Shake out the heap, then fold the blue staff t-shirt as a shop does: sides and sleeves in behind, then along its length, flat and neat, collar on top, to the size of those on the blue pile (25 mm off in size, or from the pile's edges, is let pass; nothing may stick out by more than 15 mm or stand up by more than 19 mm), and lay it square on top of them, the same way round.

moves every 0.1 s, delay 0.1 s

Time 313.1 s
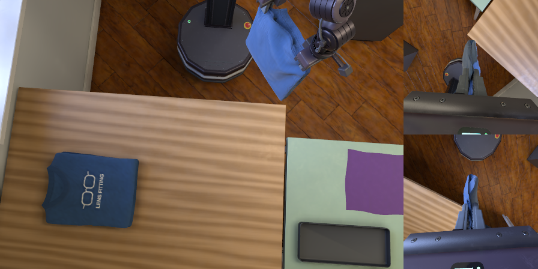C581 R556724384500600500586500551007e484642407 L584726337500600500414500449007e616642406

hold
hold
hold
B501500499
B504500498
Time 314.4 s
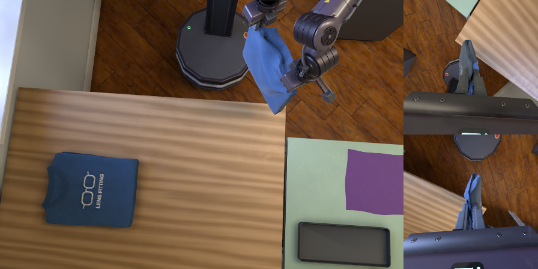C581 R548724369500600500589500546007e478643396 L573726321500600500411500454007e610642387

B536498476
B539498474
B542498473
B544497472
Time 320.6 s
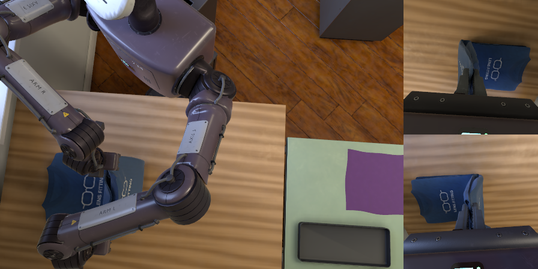C581 R433736265500600500600500492007e391648326 L428737210500600500400500508007e493650246

R486509503 L487509503
R486510503 L488510503
R487511503e495503501 L487510503
R487511503 L487511503
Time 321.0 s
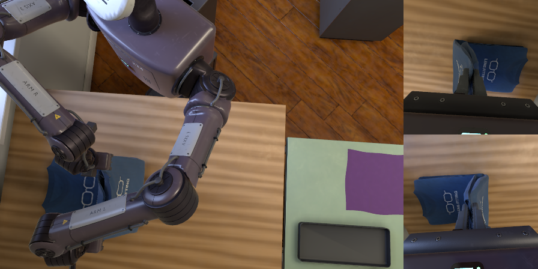C581 R426741265500600500600500492007e387650327 L421742211500600500400500508007e488655245

R487510503 L487510503
R487511503 L487510503
R488511503 L487511503
R487511503 L488511503
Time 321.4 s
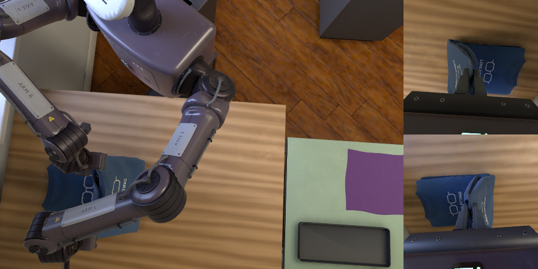C581 R420745265500600500600500492007e384652328 L416747211500600500400500508007e481659246

R487511502499500500500 L489511503499500500500
R488511502 L489511503e484518501
R488511503499501500500 L488511503499501500500
R488511503 L488511502
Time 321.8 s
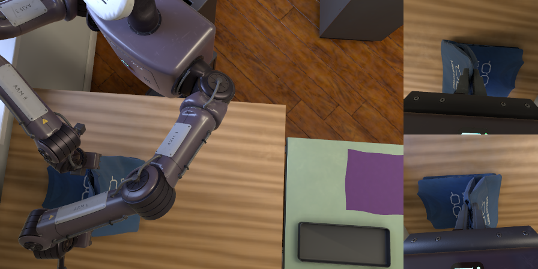C581 R414751266500600499600500492007e381655329 L410753212500600499400500508007e476664246

R488511503499500500500 L488511503499500500500
R488511503498500500500 L489511503498500501500
R488511502 L489511503
R488511502499500501500 L489511503499500500500
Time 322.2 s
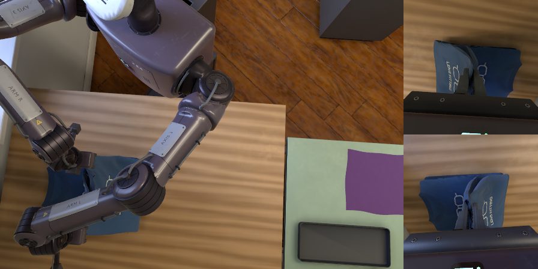C581 R408757267500600497600499492007e377657331 L404758212500600497400500508007e470669248

R488512503499500501500 L489512502498500500500
R489512503 L489512503e482520509
R489511502498501500500 L489511503e482521510
R491509502 L492509502499500500500e484517510
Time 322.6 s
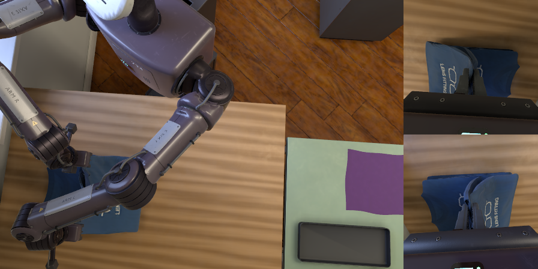C581 R403762267500600496600500492007e374660331 L398764212500600496400500508007e464675251

R494506502499500500500 L495505503
R497502501 L499502503
R500500501 L502500501
hold
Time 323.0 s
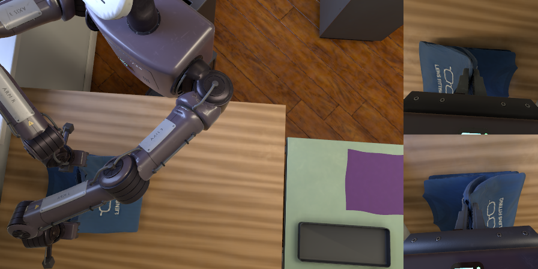C581 R400766267500600495600500492007e372662333 L395767213500600495400500508007e460679253

hold
hold
hold
R501499501 L503500503
L504500503
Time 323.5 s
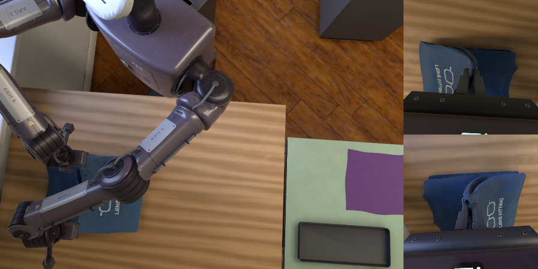C581 R400766267500600495600500492007e372662332 L395767213500600495400500508007e460679253

L504499502
hold
R501499501
hold
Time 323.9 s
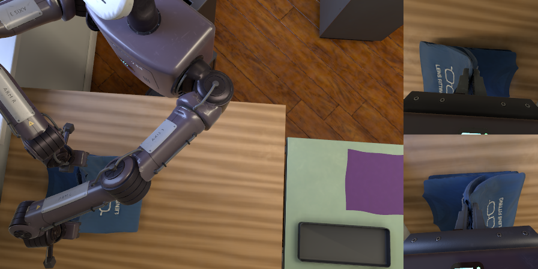C581 R400766267500600495600500492007e372662332 L395767213500600495400500508007e461678253

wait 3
R502499500 L504499502
R505499500500500500500 L507499501 B501499498
R508499499 L510499500 B503497496
R510500499500499500500e507499493 L512499499500499500500 B504495495
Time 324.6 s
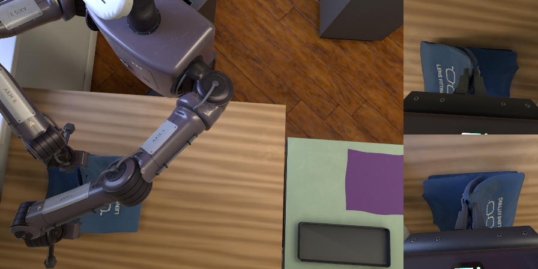C581 R401765267500600495600500492007e373662332 L396767213500600495400500509007e462678252

R511500499 L515500498 B505494494
R513499498500499500500 L518500498500499500500 B506494493
R516499497500498500500 L520499498500498500500 B508493492
R519499497500498500500 L524499497500498500500 B509492490
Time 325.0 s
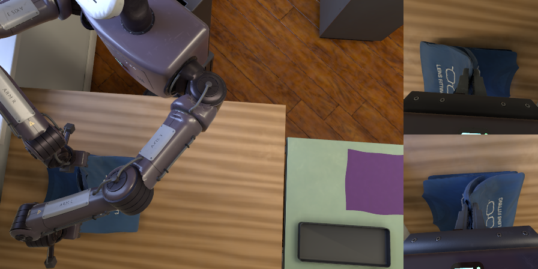C581 R401766267500600495600500492007e372661331 L396767213500600495400500508007e463676247

R520499496500498500500 L525499497500498500500 B509491489
R521500496500498500500 L526499497500498499500 B509490489
R522499497499497500500 L528499496500498499500 B510490488
R523499497499497500500 L529498496500497500500 B510489487
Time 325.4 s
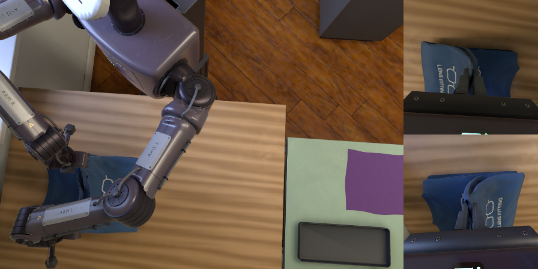C581 R401766267500600495600500492007e369662330 L397767213500600495400500508007e464673241

R524500496500498500500e514501488 L529499496500497500500 B511489487
R525499496500498500500e516500487 L530499496500498500500 B511489487
R525498496500497500500 L530499495500498500500 B511489486
R524499495500497499500 L530500496500497500500 B511488486
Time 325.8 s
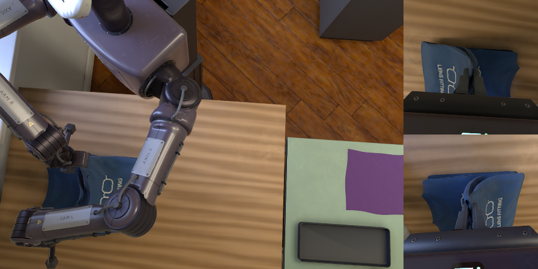C581 R401766267499600495600500492007e367662329 L397767213500600495400500508007e465671235

R523500496499498499500 L529499497500497499500 B511489487
R522499497499498500500 L527498497500498499500 B510489488
R521499497500498500500 L526499496500498500500e520497496 B510490488
R521499497500498500500 L526499496500498500500 B509491489
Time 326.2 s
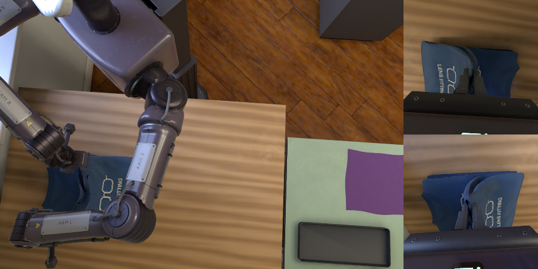C581 R401766267500600495600500492007e364664328 L397767213500600495400500508007e465671232

R519499497500498500500 L523499497500498500500 B509492490
R517499498500498500500 L521499497 B508492491
R515499498 L518499498500499500500 B507493492
R512500499499499500500 L515499499500498500500 B505494493
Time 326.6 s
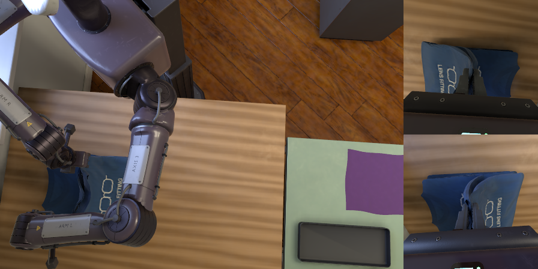C581 R401765267500600495600500492007e363664327 L397767213500600495400500508007e465670230

R510499500 L512498500 B504495494
R508499500500499500500 L509498500 B504496496
R505499500 L506499500 B503498497
L503500500
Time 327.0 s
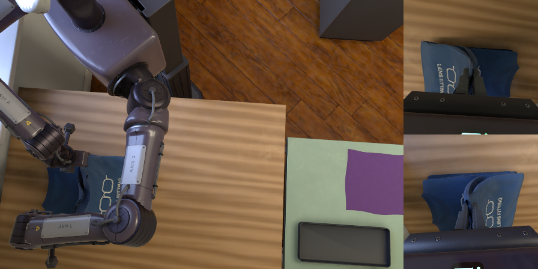C581 R401765267500600495600500492007e362665327 L397767213500600495400500508007e465670229

R501499501
hold
L501498503
L500498503499500500500
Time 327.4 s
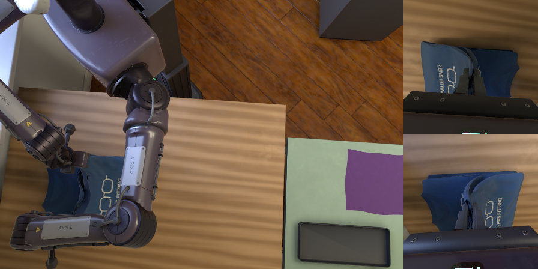C581 R401766267500600495600500492007e362665327 L397767213500600495400500508007e465670229

hold
hold
hold
hold
hold
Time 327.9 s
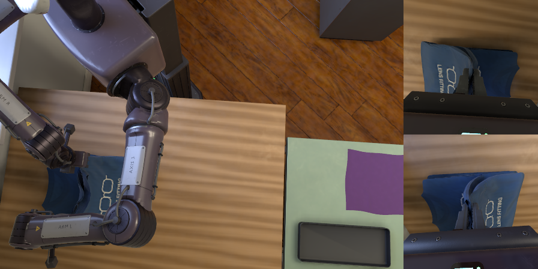C581 R401766267500600495600500492007e362665327 L397767213500600494400500508007e465670229

R498501502 L498501502
R494503503499500499500 L494503502499500499500
R491506503499500498500 L491505502498500498500
R489508503499500498500 L488506502498500498500
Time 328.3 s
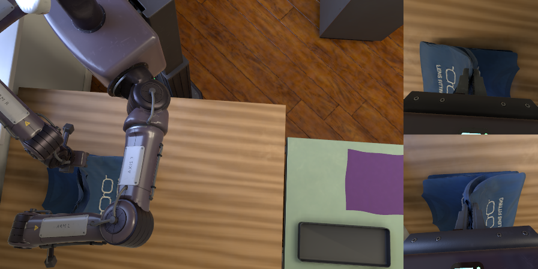C581 R399767267501600494600499492007e361665328 L395768213501600494400501508007e463670229

R488508503499501498500 L488508503498501498500
R489508504499501498500 L489508503
R490509504499500498500 L490508502498500499500
R490509503499500498500 L490508502498500498500
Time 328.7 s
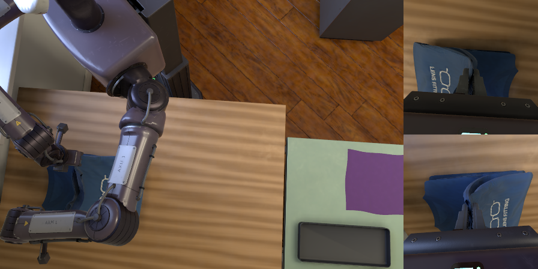C581 R394771268504600493600495492007e356668330 L390772213503600491400504508007e455672230

R489509503499500498500 L489509502498500498500
R489509503499500498500 L489509502498500498500
R489509502499501498500 L490509503497501498500
R490510502499501498500 L490509503497501498500
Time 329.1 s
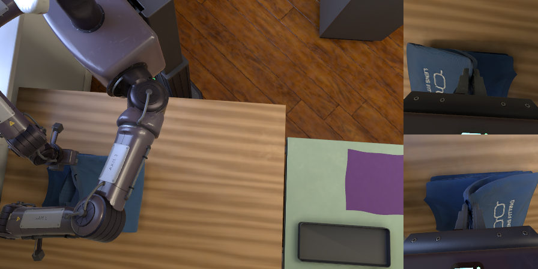C581 R389775268507599492599492492007e352671332 L385777214507599488401508508007e447674232

R490510503499500497500 L491509502497500498500
R490509502499500497500 L491509502497500498500
R490510502 L491510503497501498500
R490511503499500498500e496506502 L491510502497501497500
